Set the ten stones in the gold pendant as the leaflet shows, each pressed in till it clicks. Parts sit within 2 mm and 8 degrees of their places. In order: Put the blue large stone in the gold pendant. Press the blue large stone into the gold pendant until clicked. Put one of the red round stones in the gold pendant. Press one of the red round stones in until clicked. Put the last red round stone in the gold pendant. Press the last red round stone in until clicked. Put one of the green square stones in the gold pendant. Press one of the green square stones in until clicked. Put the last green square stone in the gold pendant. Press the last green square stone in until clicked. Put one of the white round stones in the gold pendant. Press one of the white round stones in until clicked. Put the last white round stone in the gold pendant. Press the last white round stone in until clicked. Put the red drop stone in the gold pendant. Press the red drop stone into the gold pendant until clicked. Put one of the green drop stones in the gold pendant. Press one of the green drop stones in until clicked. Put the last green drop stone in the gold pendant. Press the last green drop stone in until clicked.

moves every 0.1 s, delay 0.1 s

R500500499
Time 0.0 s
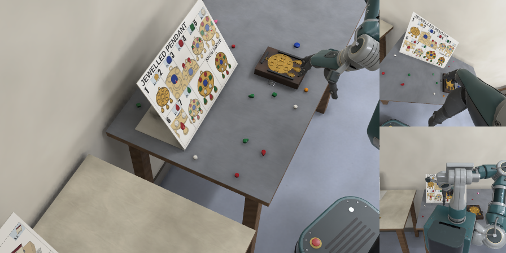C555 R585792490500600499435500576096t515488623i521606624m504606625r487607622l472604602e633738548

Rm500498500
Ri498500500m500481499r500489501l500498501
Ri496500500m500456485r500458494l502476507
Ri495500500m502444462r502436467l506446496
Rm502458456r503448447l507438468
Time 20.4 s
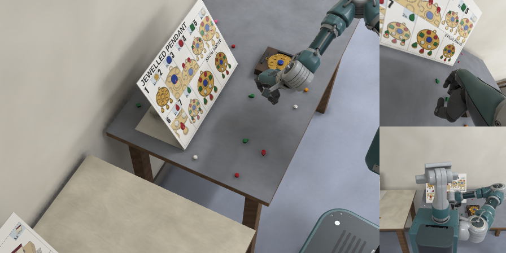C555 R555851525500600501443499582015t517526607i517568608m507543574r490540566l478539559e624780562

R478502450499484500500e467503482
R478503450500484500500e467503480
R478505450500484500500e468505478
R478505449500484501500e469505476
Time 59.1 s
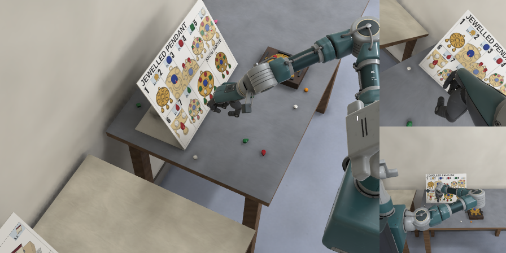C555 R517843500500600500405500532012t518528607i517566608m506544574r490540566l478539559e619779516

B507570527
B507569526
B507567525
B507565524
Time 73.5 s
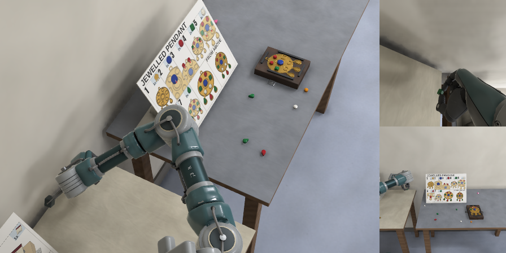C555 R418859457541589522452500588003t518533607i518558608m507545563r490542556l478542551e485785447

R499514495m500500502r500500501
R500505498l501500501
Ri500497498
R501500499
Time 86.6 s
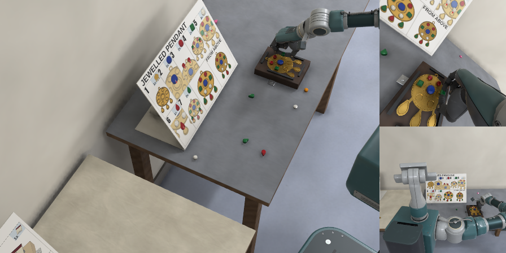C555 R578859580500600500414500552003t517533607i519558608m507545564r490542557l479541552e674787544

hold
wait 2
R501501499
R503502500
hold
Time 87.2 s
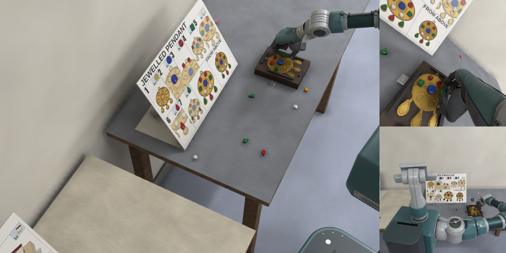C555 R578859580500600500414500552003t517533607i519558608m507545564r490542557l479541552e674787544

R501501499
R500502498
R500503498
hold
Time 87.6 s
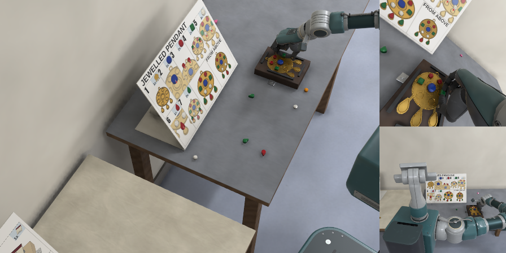C555 R578860581500600500414500552003t517533607i519558608m507545564r490542557l479541552e674787544

hold
R500500499
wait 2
Rt500502499i500496498
R500499498t500501500i500499499
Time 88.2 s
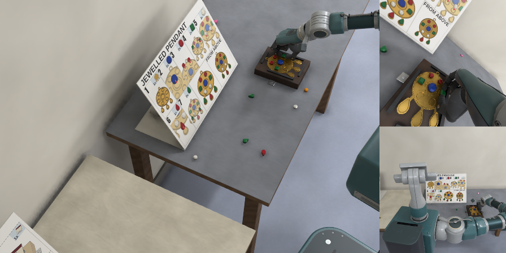C555 R578861581500600500414500552003t517533607i519558608m507545564r490542557l479541552e674787544

R500495499t500499500i500501500
R500492499t500498500i500501500
R500493499t500497501i500502500
R500495499i500502500
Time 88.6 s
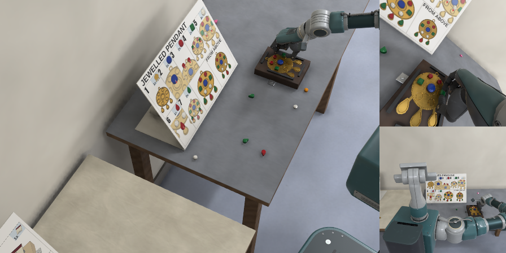C555 R578859581500600500414500552005t517532607i518559608m507545564r490542557l479541552e675787544

Rt500498500
Rt500501499i500502500m500499504r500500502l500500502
Rm500500506l500499503
Rm500500506r500499506
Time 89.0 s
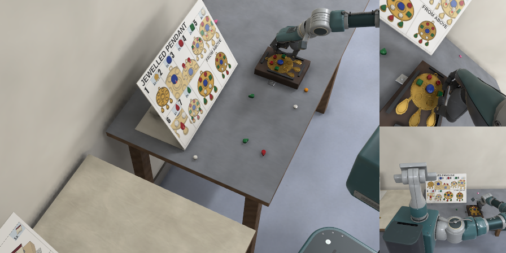C555 R578858581500600500414500552008t517530607i518561608m507545565r490542558l478541552e675787544

Rt500503500i500497500m499500507r500498507l501498506
Rt500505500i500495500
Ri500495500
Rt500503500i500494500
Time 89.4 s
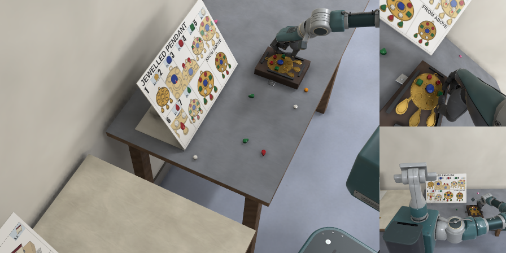C555 R578858581500600500414500552004t517533607i518560608m506544573r490540565l479539558e675787544

Rt500502500i500494500
Ri501494500
Rt500502500
Rt500503500i500497499
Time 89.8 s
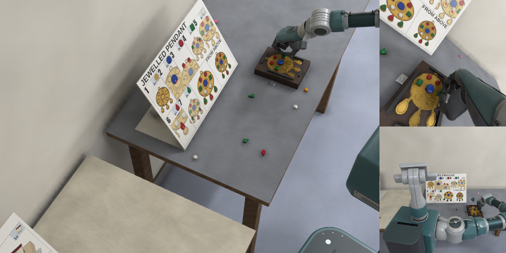C555 R578858581500600500414500552000t517537607i519554609m506544574r490540566l479539559e675787544

Rt500504500
R500502499t500505499i500499499
R501504499t500501499i500498499
R501506499t501502498i501497498m500500498r500501498l500501499
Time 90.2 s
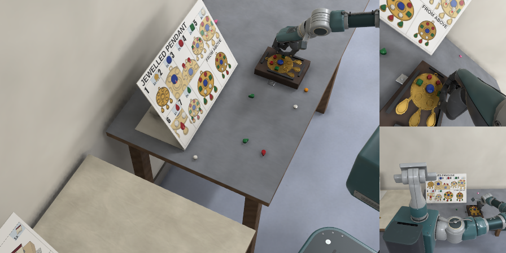C555 R578859581500600500414500552000t517540607i519552608m506544574r490540566l479539559e675787544

R501508498t502507496i502492496m500500497l500500498
R501509498t502513492i502488492r500500497l500500497
R501510498t503515492i503486492m500500497r500500497l501500497
R501512498i503487492m500500497r500500497
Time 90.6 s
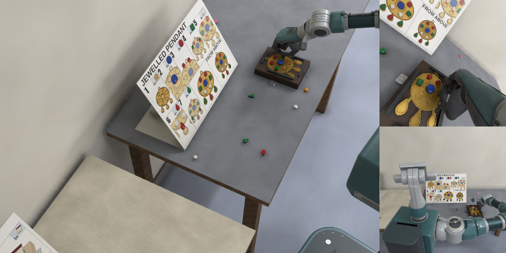C555 R578859581499600501415499552000t517540605i520550606m506544572r490541564l479539557e674787544

R501512498t502514492m500500497r500500497l501501498
Rm500500497r500500497l500500498
R502512498m500500497l500500498
Rm500500497r500501497l500500498
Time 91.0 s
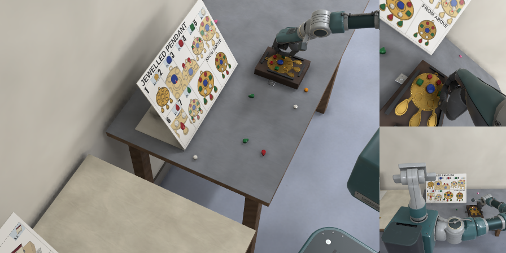C555 R578860581499600501415499552000t517540605i520550606m506544568r490540560l479540554e674788545

Rm500500497l500501498
R502511498
R502505498t501508496i501494496m500500501r500500501l500500501
R500498497t501496500i499508500m500498504r500499504l501498503
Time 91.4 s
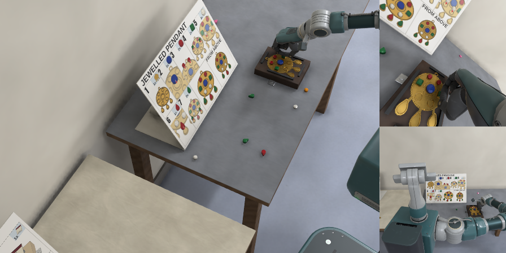C555 R578860581499600501414499552000t517540605i520550606m506544565r490541557l479540552e674788544

R494490490500496499500t500487502i498517502m500499509l500499505
R485482480500492500500t500488501i497517502r500500507
R475482469500487500500t499489502i497511501m500501505l500500503e488494504
R468488461500483500500m500501502e480492506
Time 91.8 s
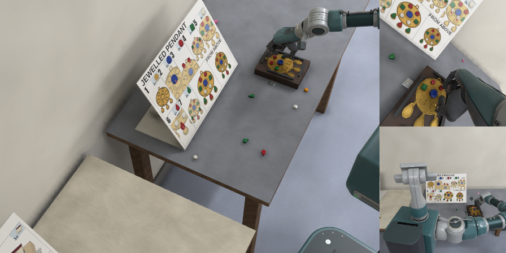C555 R574855576500600500411500545010t517530606i518566608m506543573r490540564l478539557e674787545

R465493459500481500500i499501500l500500502
R464495459500481500500t500499500l500500502
R464496458500481500500
R465497457500481500500
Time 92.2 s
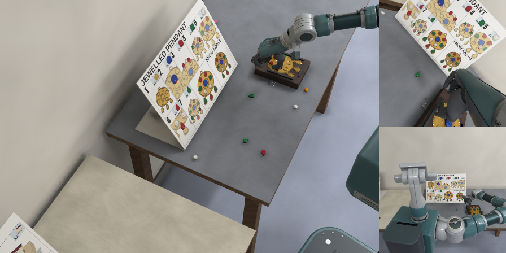C555 R559852558500600500402500518015t517526607i517568607m506544574r490541566l478539559e664784547

R465498458500481500500e468497504
R465498458499482501500e464496503
R464499458499482501500
R465501458500481500500
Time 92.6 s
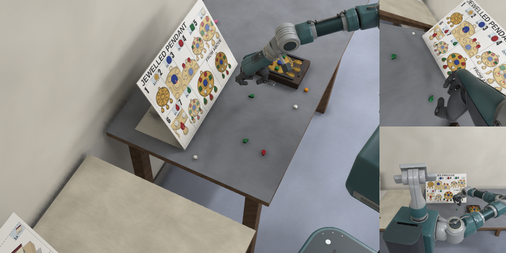C555 R544851539500600500401500489015t517526606i517568607m506544574r490541566l478539560e649783548

R465502459500481500500
R464501459500482501500
R465502458500482501500e457509493
R465503458500481500500e454508489
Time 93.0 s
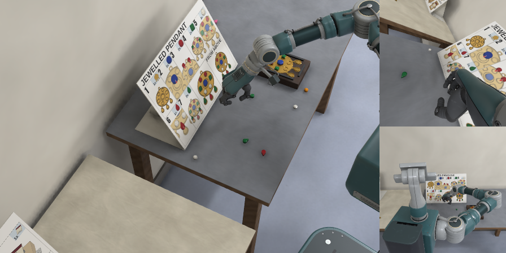C555 R529852521500600500408500462015t517526606i517568607m506544574r490541566l478539560e631786547

R465504458500481500500e454510487
R465505458500482500500e455514483
R465506459500482501500e454516479
R465508459500482501500e455518475
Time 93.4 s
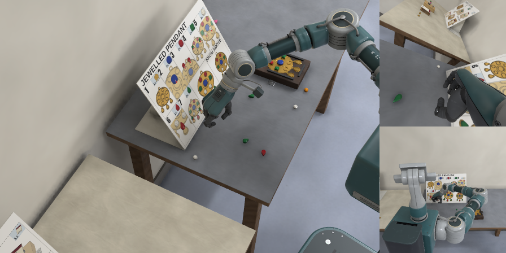C555 R514854502501600500422501437015t517526606i517568607m506544574r490541566l478539560e610790540

R466510459500482500500e453520469
R467513460500482500500e456520465
R472514467500485501500e462517466
R480515475500489501500
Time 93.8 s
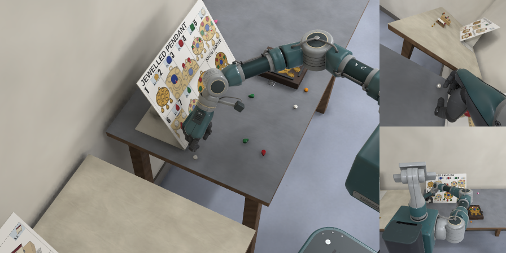C555 R499860484501600500442500418015t517526606i517568607m506544574r490541566l478539560e591797526

R488513484500494501500
R494512491500497500500
R498507497
R500503499
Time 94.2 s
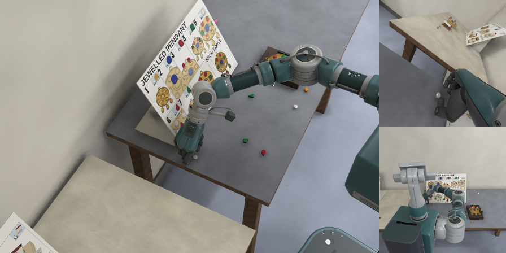C555 R495865479500600500449500414015t517526606i517568607m506544574r490541566l478539560e583803516

R500501499501500501500
hold
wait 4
R501499500
hold
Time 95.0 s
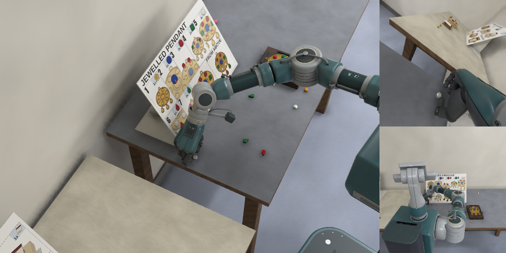C555 R495866478500600500450500414015t517526606i517568607m506544574r490541566l478539560e583803516

hold
R501500499
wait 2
R502502499
R503505499
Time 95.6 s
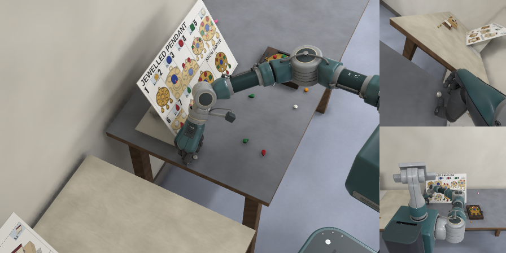C555 R495866479500600500450500414015t517526606i517568607m506544574r490541566l478539560e583803516

R502508499
R501509499
R500507499
R500504499
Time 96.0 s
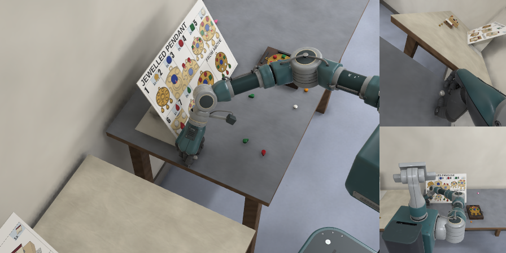C555 R495870479500600500450500414015t517526606i517568607m506544574r490541566l478539560e583805516

hold
hold
R501502499i500501501
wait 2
R501500499t500505500i500496501
R501499499
Ri500496501
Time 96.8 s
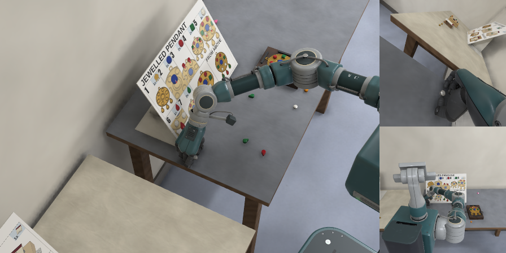C555 R495870479500600500450500414012t517528606i517566608m506544574r490541566l478539560e583806516

Ri501495500
Ri501495500
Rt501502500i501495500
Rt500503500i500495500
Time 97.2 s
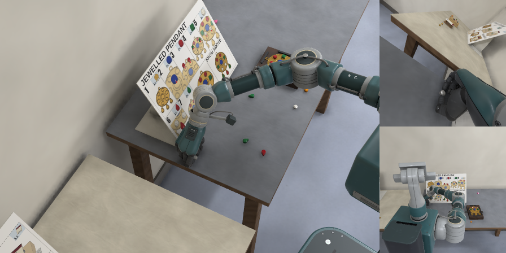C555 R495870479500600500450500414006t517531606i518560608m506544574r490541566l478539560e583806516

Rt500503500i500495500
Rt500500499i500499499
Rt501502498i501498498m500500498r500500499l500500499
Rt501504497i501497497m500500497r500500497l501500497
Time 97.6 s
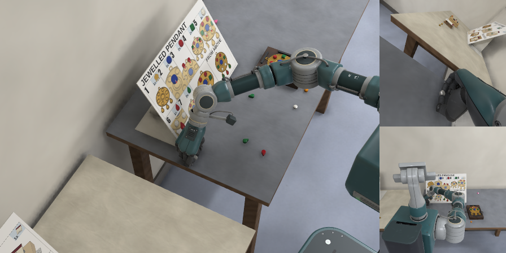C555 R495870479500600500450500414004t517532607i518558608m506544574r490541566l478539560e583806516

Rm500500497
Ri500495499m500500497r500500497l501501497
Rt500503499m500500497r500500497l501501497
R500499499m500500497
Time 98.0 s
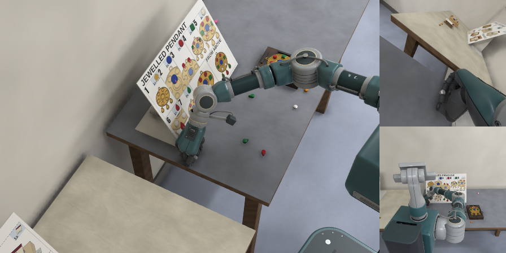C555 R495870479500600500450500414002t518534605i519558607m506544571r491541563l479539557e583806516

R500498499i501495498m500500497r499500497l500500498
R501493499m500500497r499500497l500500498
R503486501
R509481507i501495497m500500497r500501497l500501498e507488511
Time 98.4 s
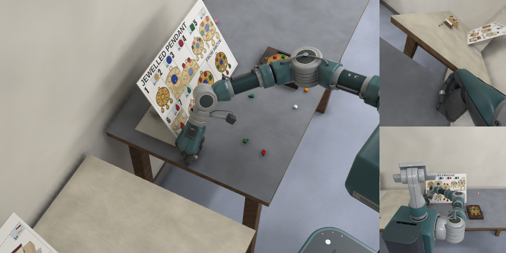C555 R495868479500600500450500414002t518534606i518558608m506544566r490540559l479540553e583805516

R517479515e515486519
R526480525e525487526
R534483532499501499500m500501498r500501499l500501499e532490529
R537486535e536493528
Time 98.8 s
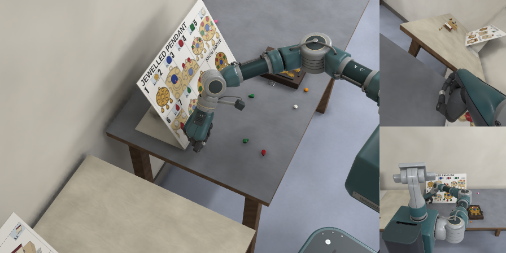C555 R504859488500600500449500414002t518534606i518558608m506544564r490541557l479541552e590799525

R538488535500501500500e538495526
R538491535500501500500e539496523
R538493536500501499500e537497519
R538495536500501499500e537499516
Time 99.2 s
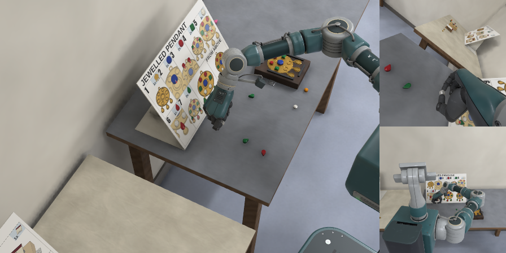C555 R520854505499600500448500415003t518534606i518558608m506545562r490542556l478542551e607796538

R538496536e539498514
R538497536500501499500e537499511
R537497536e536501508
R537498536500501500500e536501506
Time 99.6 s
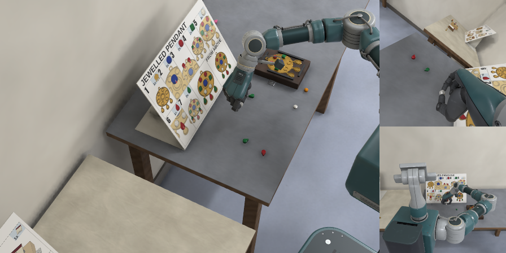C555 R536853522500600500446500416003t518534606i518558608m506545562r490542556l478542551e624795545

R538500535e534500505
R538499536500501499500e532500503
R538500536500501499500e528500502
R537501536500501499500e528499500
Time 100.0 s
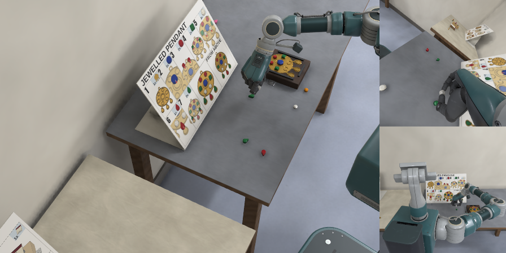C555 R552853539500600500445500416003t518534606i518558608m506545562r490542556l478542551e640795548

R538503536e525502499
R538504536500501500500e522501499
R536506535
R531507530500501499500
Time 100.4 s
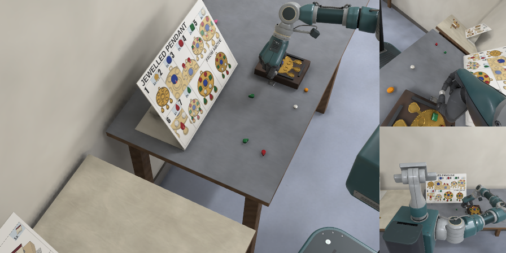C555 R568854556499600500444500417003t518534606i518558608m506545562r490542556l478542551e652795548

R524508523
R516508514
R510507507
R505504503
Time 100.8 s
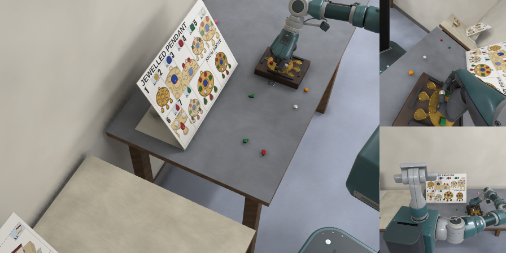C555 R577858566500600499443500418003t518534606i518558608m506545562r490542556l478542551e656797548

R501502501501501500500
hold
hold
hold
R498501497
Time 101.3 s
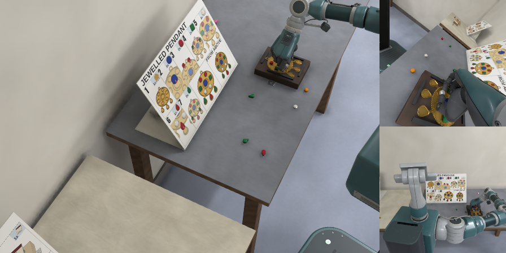C555 R578859567500600500443500418003t518534606i518558608m506545562r490542556l478542551e657797548

R497503496
R497503496
R499502498
R500503499
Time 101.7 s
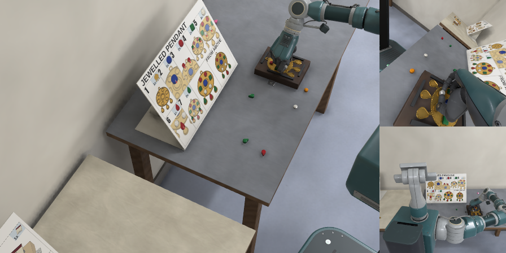C555 R577860566500600500443500418003t518534606i518558608m506545562r490542556l478542551e656798548

R500503499
R500502498
Rt499502499r500501499
hold
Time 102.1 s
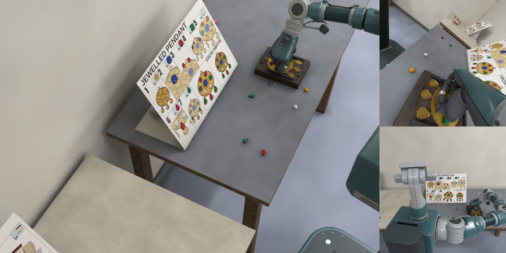C555 R577861566500600500443500418003t518534606i519558607m506545562r490542556l478542551e656798548

hold
hold
R500499498
R500497498
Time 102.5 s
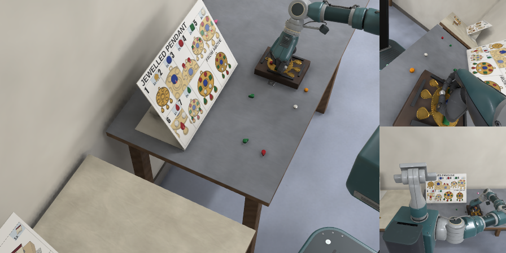C555 R577861566500600500443500418003t517534606i519558607m506545562r490543556l478542551e656798548

R500496498
R500496499
hold
hold
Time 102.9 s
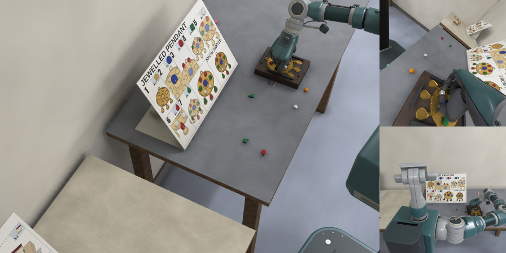C555 R577860566500600500443500418003t517534606i518558608m506545562r490543556l478542551e656798548

hold
hold
hold
R502500498
R503501498
